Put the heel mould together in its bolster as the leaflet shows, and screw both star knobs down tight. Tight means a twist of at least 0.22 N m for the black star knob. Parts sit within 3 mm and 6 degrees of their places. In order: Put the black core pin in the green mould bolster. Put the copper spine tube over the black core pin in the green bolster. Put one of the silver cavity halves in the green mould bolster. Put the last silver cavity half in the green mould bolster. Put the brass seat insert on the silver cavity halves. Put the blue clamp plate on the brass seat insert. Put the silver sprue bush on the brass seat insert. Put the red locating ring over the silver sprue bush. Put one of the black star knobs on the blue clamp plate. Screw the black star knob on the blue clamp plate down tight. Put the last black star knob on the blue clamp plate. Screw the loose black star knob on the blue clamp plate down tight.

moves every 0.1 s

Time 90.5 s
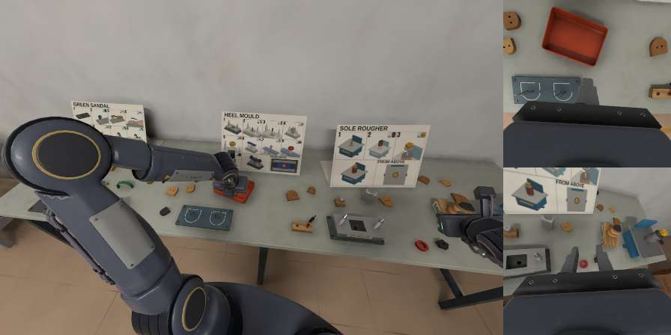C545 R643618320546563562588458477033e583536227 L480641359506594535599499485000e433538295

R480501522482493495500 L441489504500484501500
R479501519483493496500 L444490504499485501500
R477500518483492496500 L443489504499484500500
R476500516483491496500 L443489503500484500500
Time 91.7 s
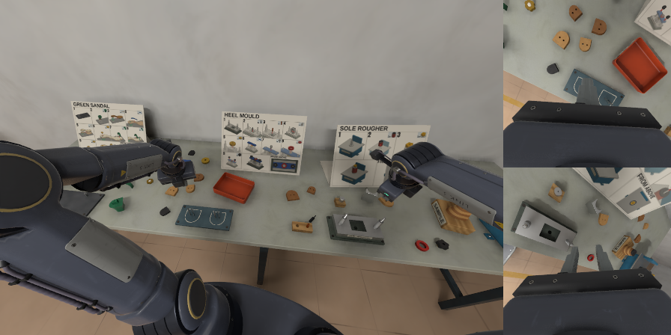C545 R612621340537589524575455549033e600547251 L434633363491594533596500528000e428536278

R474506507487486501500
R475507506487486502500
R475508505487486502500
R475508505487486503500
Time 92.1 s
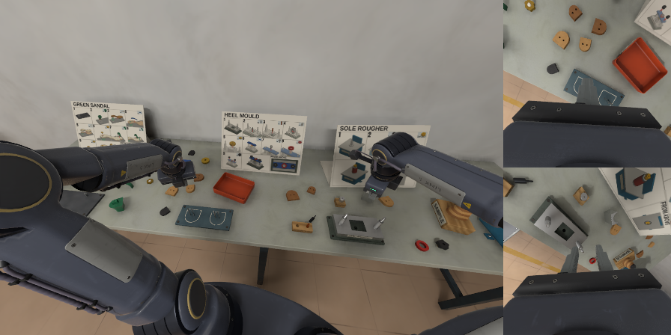C545 R602624343531594513563469571033e601551261 L434633363491594533596500528000e428536278

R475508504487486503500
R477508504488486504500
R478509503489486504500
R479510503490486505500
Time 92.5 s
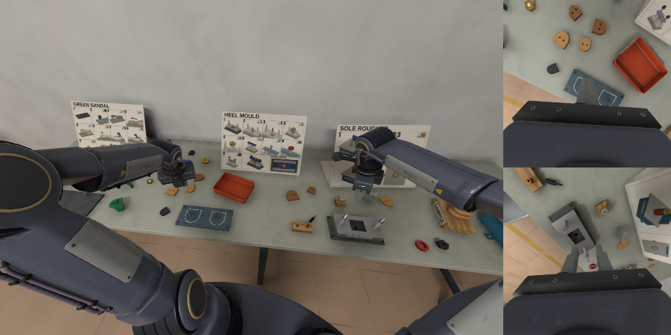C545 R592628345525597502547486587033e602556271 L434633363491594533596500528000e429536278

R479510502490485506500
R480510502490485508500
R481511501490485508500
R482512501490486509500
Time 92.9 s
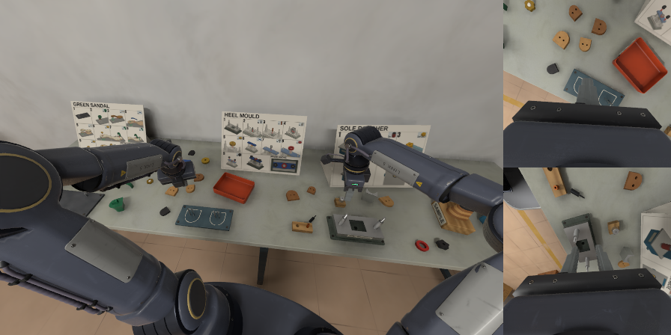C545 R584632347516598493530502595033e602562279 L434633363491594533596500528000e429536278

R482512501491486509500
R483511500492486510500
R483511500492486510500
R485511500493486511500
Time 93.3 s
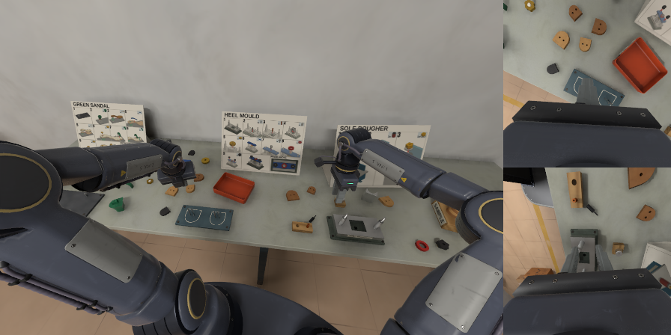C545 R576637347504598481505519598033e602570286 L434633363491594533596500528000e429536278

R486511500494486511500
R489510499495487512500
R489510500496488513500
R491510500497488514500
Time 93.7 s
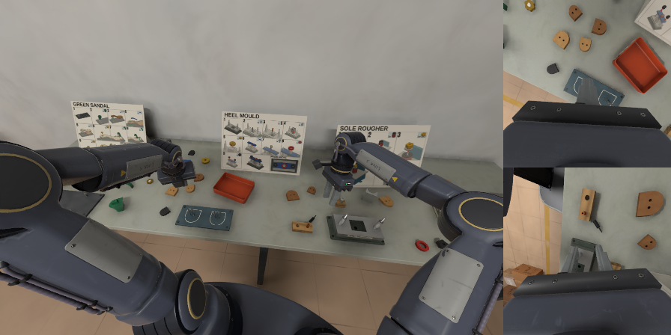C545 R570642348491596473482525595033e603577291 L434633363491594533596500528000e429536278

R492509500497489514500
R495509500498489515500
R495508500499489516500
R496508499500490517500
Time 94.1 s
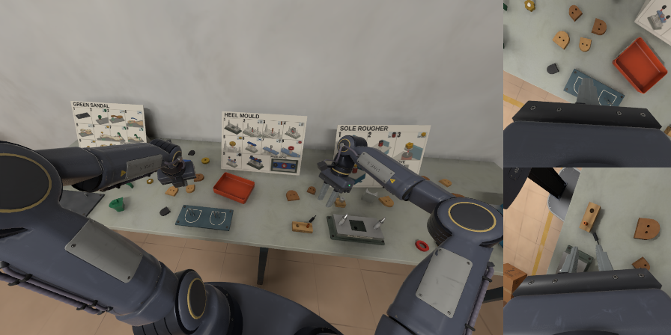C545 R568646348475591467461522589033e606586293 L434633363491594533596500528000e429536278

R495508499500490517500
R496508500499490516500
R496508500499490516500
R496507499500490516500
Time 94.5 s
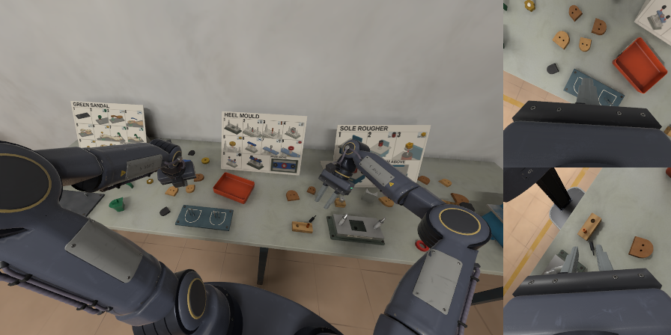C545 R566650349459583462444510582033e608595295 L434633363491594533596500528000e429536278

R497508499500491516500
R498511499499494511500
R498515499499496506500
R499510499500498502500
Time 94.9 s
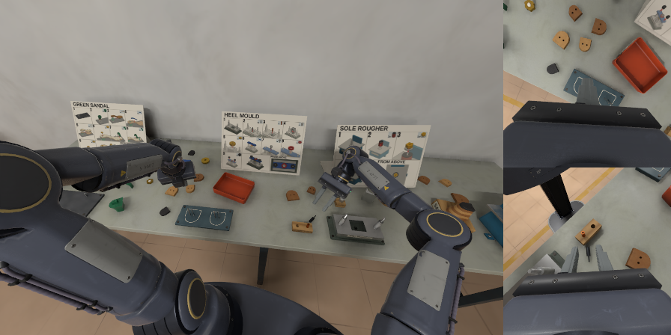C545 R565655349449574456435500576033e608604297 L434633362491594533596500528000e428536278

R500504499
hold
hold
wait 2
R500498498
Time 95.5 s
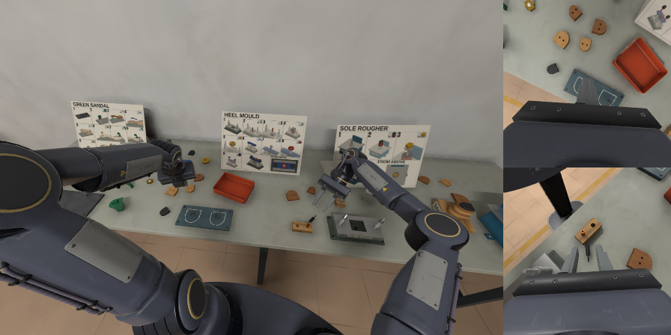C545 R565656349449574456435500576033e608604297 L434633362491594533596500528000e428535278

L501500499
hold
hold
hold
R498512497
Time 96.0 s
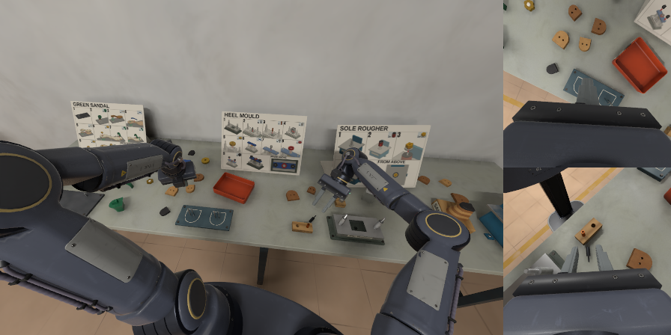C545 R565656348449574456435500576033e608604297 L435633363491594533596500528000e428536278

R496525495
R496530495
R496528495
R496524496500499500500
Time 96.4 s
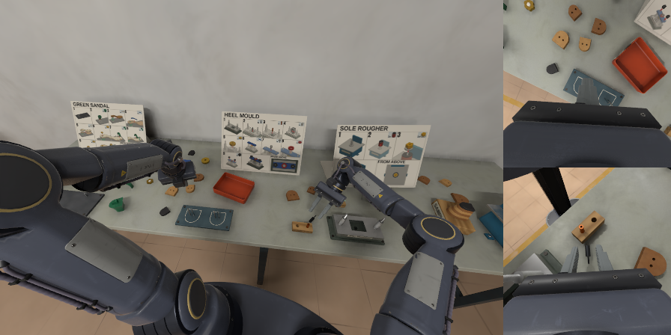C545 R563667347449574456435500576033e609610297 L435633363491594533596500528000e428536278

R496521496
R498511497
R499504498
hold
